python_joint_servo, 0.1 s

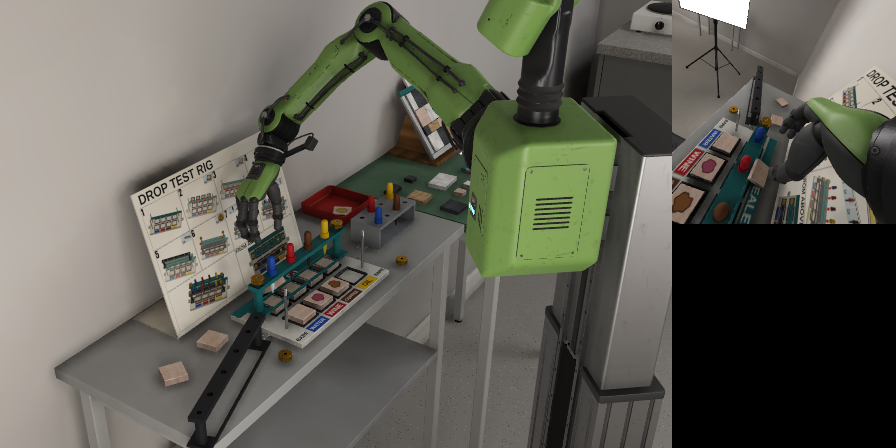R joints -46 117 90 40 88, 450 -383 149, -10 16 -98, 69 73 4, 57, tips 15 11 125, 24 83 126, 6 83 125, -10 40 66. Torso joints 769. Base. Camera 483 1135 972, -10 -88 -47, -99 12 0
arm.servo_j([-0.801, 2.046, 1.564, 0.693, 1.531])
arm.gripper.move(0.057)
arm.move_thumb(0.015, 0.011, 0.125)
arm.move_index(0.024, 0.083, 0.126)
arm.move_middle(0.006, 0.083, 0.125)
arm.move_ring(-0.010, 0.040, 0.066)
torso.move(0.769)
base.move(0.000, 0.000, 0.000)

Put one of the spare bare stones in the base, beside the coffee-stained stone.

arm.servo_j([-0.803, 2.045, 1.564, 0.693, 1.531])
arm.move_ring(-0.010, 0.040, 0.065)
torso.move(0.744)
